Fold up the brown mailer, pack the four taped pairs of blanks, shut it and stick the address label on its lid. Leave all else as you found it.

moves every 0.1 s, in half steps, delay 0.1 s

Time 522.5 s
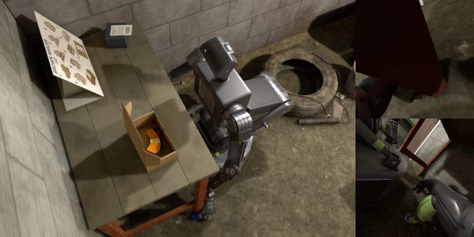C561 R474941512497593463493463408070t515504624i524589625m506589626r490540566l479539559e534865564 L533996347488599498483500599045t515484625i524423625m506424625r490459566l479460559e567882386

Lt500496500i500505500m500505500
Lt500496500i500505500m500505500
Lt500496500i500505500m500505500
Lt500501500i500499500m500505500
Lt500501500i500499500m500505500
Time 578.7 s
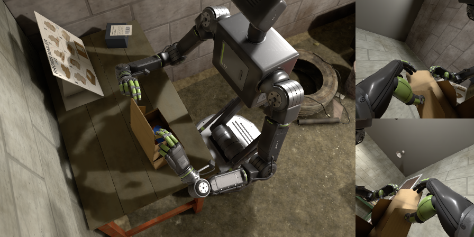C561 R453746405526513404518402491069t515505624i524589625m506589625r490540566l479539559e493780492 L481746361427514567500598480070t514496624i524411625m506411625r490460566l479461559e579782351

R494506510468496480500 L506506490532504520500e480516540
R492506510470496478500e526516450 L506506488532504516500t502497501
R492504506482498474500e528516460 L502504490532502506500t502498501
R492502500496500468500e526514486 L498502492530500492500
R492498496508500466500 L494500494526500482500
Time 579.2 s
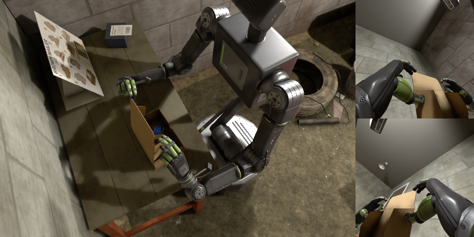C561 R450747406527489404494401510068t515506624i524589625m506589625r490540566l479539559e500784484 L481747358428489568493599508069t515494625i524411625m506411625r490460566l479461559e576786360

R492496494516500468500t501500501 L492498496522500474500e514508514
R492498492520500470500t501500501e518508510 L490496496518500470500t501500500e516506512
R492498492520500470500 L490496496514500468500e520502498
R494498488524498474500t501499500 L490498498508502468500
R494496486530496482500 L488498502502504468500t501500500
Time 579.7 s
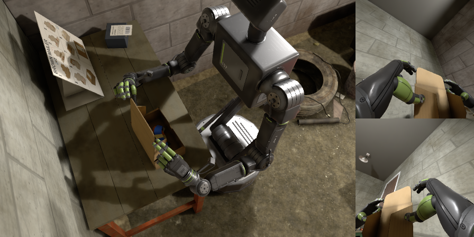C561 R447748404527500404466406491069t515505625i524589625m506589625r490540566l479539559e502785489 L479747356427499568521595523069t515494625i524411625m506411625r490460566l479461559e582786360

R498494486532492492500t501499499 L488494506492508470500t501501499
R502494486532488498500t501499499 L488492508482512472500
R504496484532486504500 L488494512478514476500
R506496484532484508500 L490494514478514476500t501501500i500502500
R506494486530484508500 L490494514476516478500i500503501
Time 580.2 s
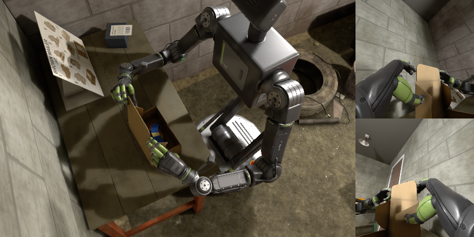C561 R447748400538528412469414459072t516502624i524589625m506589625r490540566l479539559e489776499 L475747358438527573546588507070t515495624i523409625m506411625r490460566l479461559e584777343

R506494486530484508500 L492496512474516478500
R506496486530482510500t500503501 L492498512476516478500t500500501e482446442
R506496488528482510500t499503501 L494496512478516480500t499500500i501502500e478448450
R504498494518490506500 L496496508484510488500
Rt499503500
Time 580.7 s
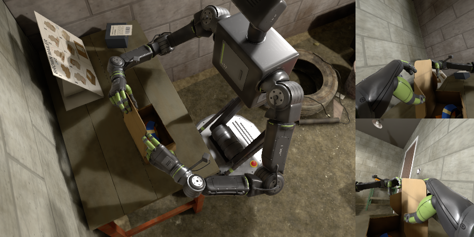C561 R449748397547552428483426435072t516503625i524590625m506589625r490540566l479539559e477765499 L474748361455552573560578482069t515496624i524413626m506411625r490460566l479461559e579765329

R504498502t498503500i500499500 Li500499500
Rt498503500 Li500498500
Rt498503500i500498500
Li499498499
Rt498503500 Li499498499
Ri500497500 L500498500
Rt498503500 Li499497500
hold
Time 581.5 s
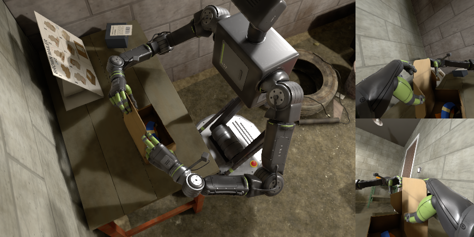C561 R449748398546552428483426435070t515504624i523590625m506589625r490540566l479539559e477765500 L473748361455552572560578482070t515496624i524412625m506411625r490460566l479461559e579765329

hold
Ri501497500 L502496500
Ri501497501
L506496496506496506500t501500501
Ri501496501 L510498492514494514500
